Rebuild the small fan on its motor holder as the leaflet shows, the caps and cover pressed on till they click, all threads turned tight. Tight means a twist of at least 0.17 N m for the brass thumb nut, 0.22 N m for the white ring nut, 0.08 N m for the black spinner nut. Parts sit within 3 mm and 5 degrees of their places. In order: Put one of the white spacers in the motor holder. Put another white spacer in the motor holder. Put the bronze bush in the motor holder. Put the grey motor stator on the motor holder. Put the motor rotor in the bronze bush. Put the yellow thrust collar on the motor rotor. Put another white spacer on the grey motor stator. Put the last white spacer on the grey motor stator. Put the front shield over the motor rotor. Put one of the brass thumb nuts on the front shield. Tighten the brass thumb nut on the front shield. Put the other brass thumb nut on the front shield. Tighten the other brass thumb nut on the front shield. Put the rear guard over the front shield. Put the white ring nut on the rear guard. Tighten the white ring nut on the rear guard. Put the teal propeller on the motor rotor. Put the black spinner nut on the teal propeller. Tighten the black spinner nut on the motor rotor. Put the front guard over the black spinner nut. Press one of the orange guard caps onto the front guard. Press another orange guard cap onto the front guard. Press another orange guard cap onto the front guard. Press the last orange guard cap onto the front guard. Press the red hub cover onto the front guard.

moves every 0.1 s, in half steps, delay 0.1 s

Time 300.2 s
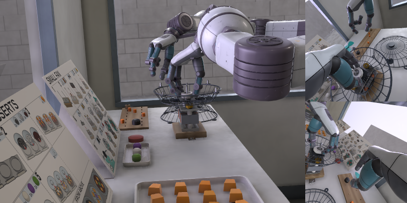C511 R501548628479594473441466427019t521531653i523585654m509554593e622520722 L525559583500600500585500447034t521470653i534416655m509416654e554525455

L498500498500550500500
L498500498500548500500
L498500500502532500500
hold
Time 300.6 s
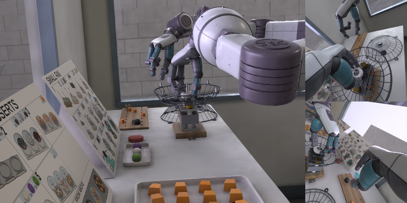C511 R501547628479594474441466427019t521531653i523585654m509554593e622520722 L524559583500600500565500424034t522470653i534416655m509416654e556527451

hold
L500500500
hold
Lt500489498i499506499m500504499
Lt500501500i500501500m500501500
Li500499500m500499500
hold
Lt500500499i500499500m500499500
Lt500501500i500499500m500499500
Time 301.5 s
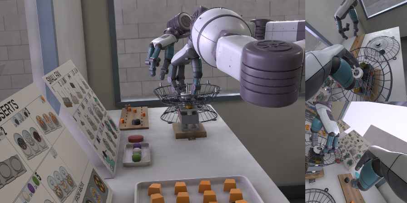C511 R501548628479594474441466427019t521531653i523585654m509554593e622520722 L524559583500600501565501424038t522473653i534414655m509414654e556527451

Lt500504500i500495500m500495500
Lt500508500i499490500m500490500
Lm500491500
hold
Lt499501500
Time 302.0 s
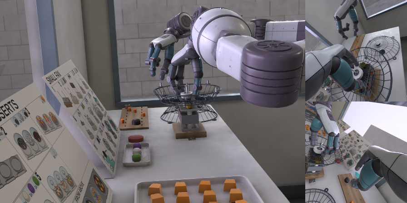C511 R501548628479594474441466427019t521531653i523585654m509554593e622520722 L524559583500600501565501424053t522479653i533405655m509406654e556527451

hold
hold
L498500500
hold
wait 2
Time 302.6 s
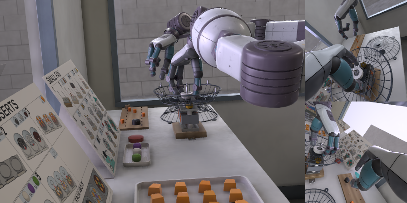C511 R501548628479594474441466427019t521531653i523585654m509554593e622520722 L524559583500600500565500424056t521480653i533404655m509404654e556527451

R500496467509502492500t500501500i500499501 L524500522e491490518
R501492433519506482500t500504499i500499500m500500499 L542500542
R501488398528508475500t500501500i499500500m500501500 L517500538
R499490391532508472500i500499500e390450440 L470502513
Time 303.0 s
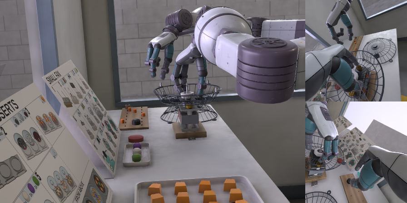C511 R502547618488598484436480426016t521533653i523584655m509554593e611516717 L529559589500600500565501424056t521480653i533404655m509404654e554526455

R499490401528508477500e400450438 L438500482
R499492425524506484500e421458445 L438500460
R501494461513504492500e460476470 L456498443500500500500
L482500444t497491499
